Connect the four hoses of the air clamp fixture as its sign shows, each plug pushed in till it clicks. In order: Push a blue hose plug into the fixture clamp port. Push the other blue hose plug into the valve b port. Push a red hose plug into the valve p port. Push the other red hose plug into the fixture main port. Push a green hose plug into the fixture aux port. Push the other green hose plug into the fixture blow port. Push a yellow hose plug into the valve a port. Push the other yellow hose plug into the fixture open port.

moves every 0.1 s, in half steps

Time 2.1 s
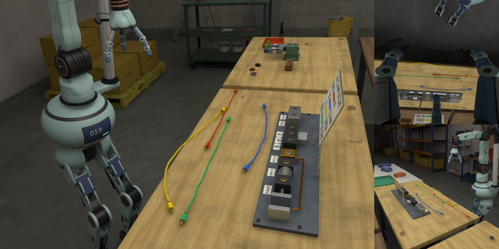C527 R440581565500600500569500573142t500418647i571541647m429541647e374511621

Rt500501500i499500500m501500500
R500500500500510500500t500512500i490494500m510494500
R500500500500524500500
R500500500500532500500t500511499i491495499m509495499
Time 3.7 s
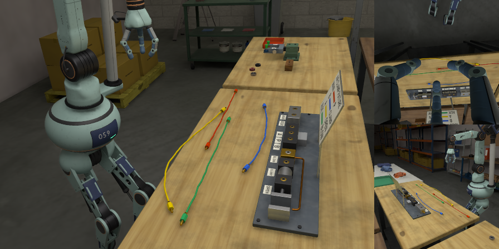C527 R457581561501600499580500560055t500458647i528516647m472516647e384511612

Rt500512500i489494500m511494500 B559498550
Rt500512500i490494500m510494500 B562499553
Rt500512500i495497500m505497500 B564499555
Rt500512500i496497500m504497500 B564499554
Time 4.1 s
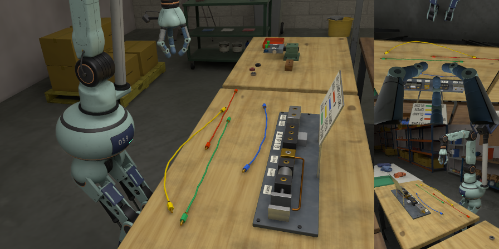C527 R486581556501600500569500572029t500473647i518510647m482510647e405511595

Rt500507500i498499499m502499499 B562499552
Rt500507497i487493494m513493494 B557499549
Rt500504500i499499500m501499500 B551499543
Rt500509496i489494494m511494494 B541499535
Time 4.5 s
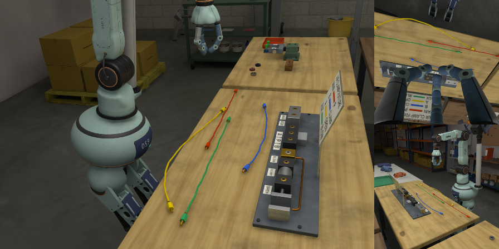C527 R512582555500600500558500581014t500481645i511507645m489507645e427511582

Rt500518492i481489487m519489487 B530499526
Rt500501500i499500500m501500500 B520499518
Rt500494504i509506505m491506505 B509500508
hold
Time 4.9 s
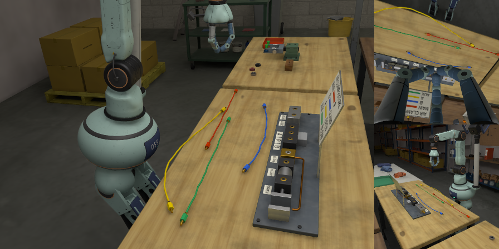C527 R520582556500600500555500584011t500484645i510506644m489506644e436511578

hold
hold
hold
hold
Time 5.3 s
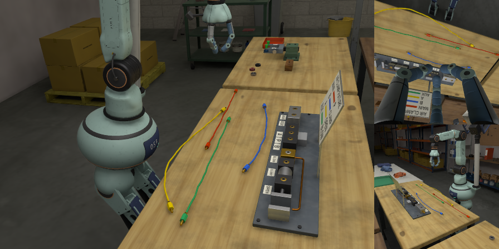C527 R520581557501600500555500584019t500482647i515509646m485509646e436511578

hold
hold
R500502500
R500510500e500510500
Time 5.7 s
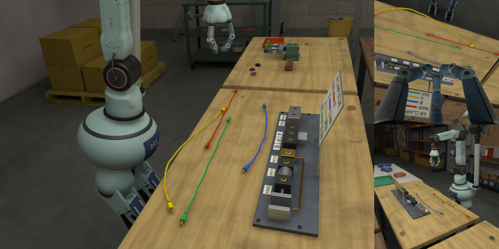C527 R520582557501600500555500584019t500482647i515509646m485509646e436511578

R500522500e500522500
R497530500e500534500
R497536500500500500500e500540500
R500546500e500544500
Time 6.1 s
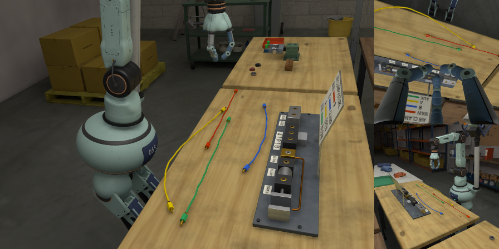C527 R519590557500600500555500584019t500482647i515509646m485509646e436518578

R503550500e501544498
R500544500e500542500
R500542500e500540500
R500538500e500540500
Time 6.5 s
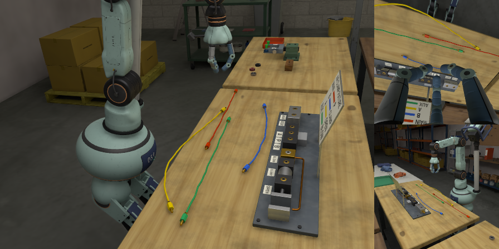C527 R519600557500600500555500584019t500482647i515509646m485509646e436527578

R501538498e500540500
R501540498e500540500
R502542501e500540500
R502544501e500540500
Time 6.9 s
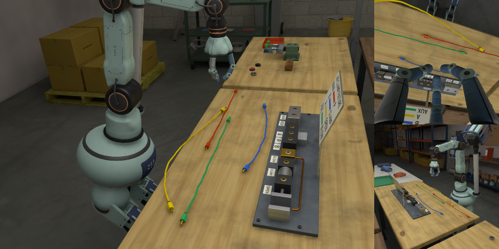C527 R520609557500600500555500584019t500482647i515509646m485509646e436536578

R500540500e500540500
R500540500e500540500
R501542498e501540498
R501542498e501540498
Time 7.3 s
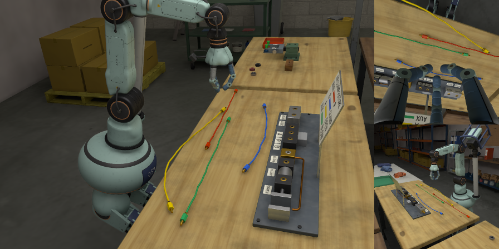C527 R520618556500600500555500584019t500482647i515509646m485509646e436545578

R500542500e501542498
R500540500e500542500
R500540500e500542500
R500538500e498544499
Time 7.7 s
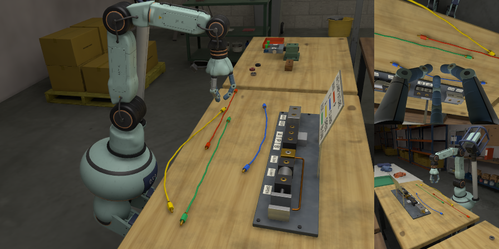C527 R520627556500600500555500584019t500482647i515509646m485509646e436554578

R500538500e498544499
R500538500e498546499
R500530500e496544499
R499520502e496534499
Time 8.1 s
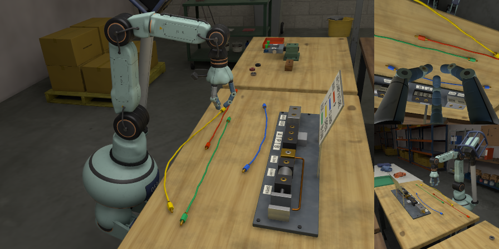C527 R520634556501600500555500584019t500482647i515509646m485509646e436564578

Re497516500
hold
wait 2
R500502500
hold
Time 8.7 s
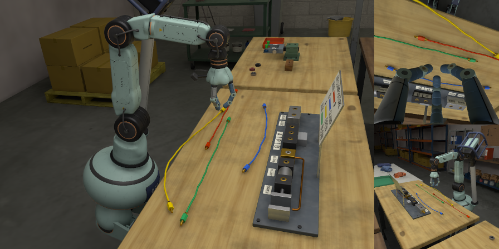C527 R520635557500600500555500584019t500482647i515509646m485509646e436566578

R507504488496500502500
R519510469491500505500
R533518452484500510500
R543522440476500517500
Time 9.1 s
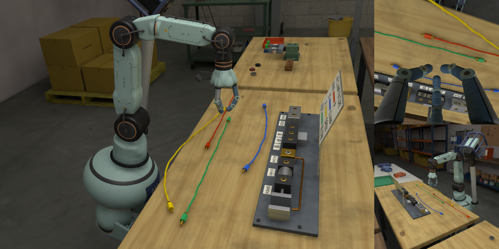C527 R523637550496600493555508583019t500482647i515509646m485509646e442567576

R548526431468500521500
R549530426463500524500
R547532428461500523500
R546536427460500524500
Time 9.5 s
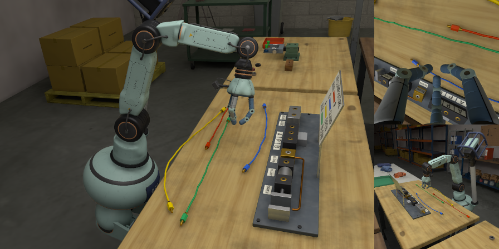C527 R533642534480593469551537578019t500482647i515509646m485509646e462572571

R542542426460500524500
R537550425460500524500
R527556432464500523500
R515560443472500519500
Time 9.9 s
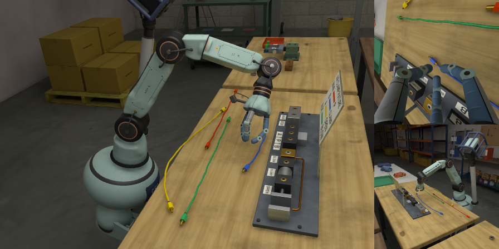C527 R541652518464575445542566563019t500482647i515509646m485509646e482582568

R501552460481500511500
R493544474489500504500
R493526487
R497512498
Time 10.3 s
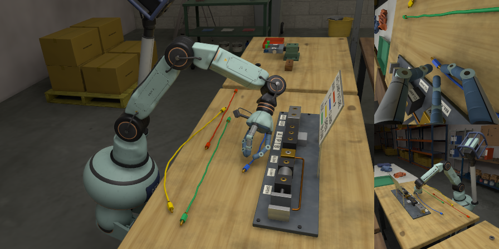C527 R540661511460568439538573556019t500482647i515509646m485509646e487586566

hold
R500500500
hold
R497504495502498501500
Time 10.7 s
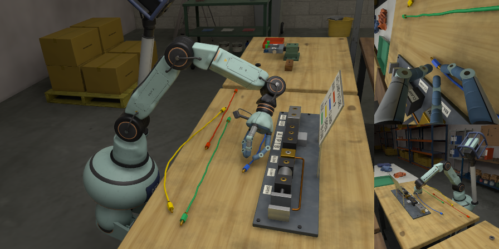C527 R540662511460568439538573557019t500482647i515509646m485509646e487586566

R493512487
R491518483500498500500
R491522483500498500500
R493522489
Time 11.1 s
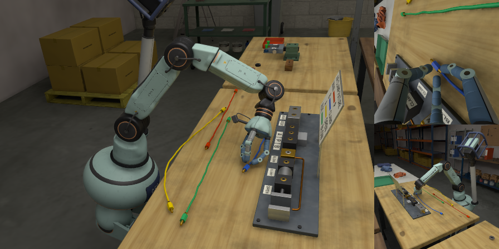C527 R539665508460568439537573557019t500482647i515509646m485509646e487586565

R498522496
R500514500
Ri501501501m499501501
Ri501503501m499503501
